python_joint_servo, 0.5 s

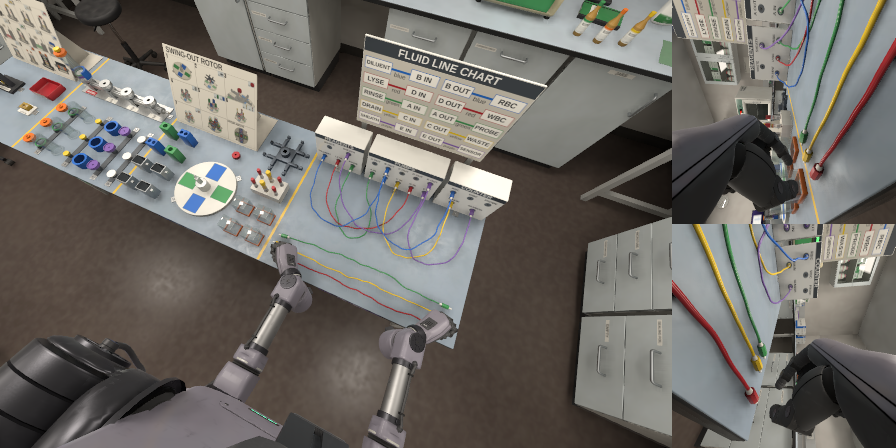R joints -20 -10 95 97 47 -144, 337 -304 52, 2 -78 -62, 97 -14 20, 10, tips 15 29 124, 22 63 126, 5 44 74, -11 40 66, -27 38 59. L joints -20 -9 95 98 47 -144, 336 311 52, 1 78 -62, -97 -15 -20, 9, tips 15 -29 124, 22 -63 125, 5 -43 75, -11 -40 67, -27 -38 60. Torso joints 779. Base. Camera 211 23 926, 33 15 -93, 42 -91 0
right.servo_j([-0.345, -0.170, 1.652, 1.691, 0.818, -2.517])
right.gripper.move(0.010)
right.move_thumb(0.015, 0.029, 0.124)
right.move_index(0.022, 0.063, 0.126)
right.move_middle(0.005, 0.044, 0.074)
right.move_ring(-0.011, 0.040, 0.066)
right.move_little(-0.027, 0.038, 0.059)
left.servo_j([-0.346, -0.151, 1.656, 1.709, 0.828, -2.517])
left.gripper.move(0.009)
left.move_thumb(0.015, -0.029, 0.124)
left.move_index(0.022, -0.063, 0.125)
left.move_middle(0.005, -0.043, 0.075)
left.move_ring(-0.011, -0.040, 0.067)
left.move_little(-0.027, -0.038, 0.060)
torso.move(0.779)
base.move(0.000, 0.000, 0.000)

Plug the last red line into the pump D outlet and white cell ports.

right.servo_j([-0.291, -0.163, 1.524, 1.641, 0.827, -2.418])
right.move_thumb(0.014, 0.028, 0.124)
right.move_index(0.022, 0.064, 0.126)
left.servo_j([-0.290, -0.147, 1.527, 1.662, 0.834, -2.422])
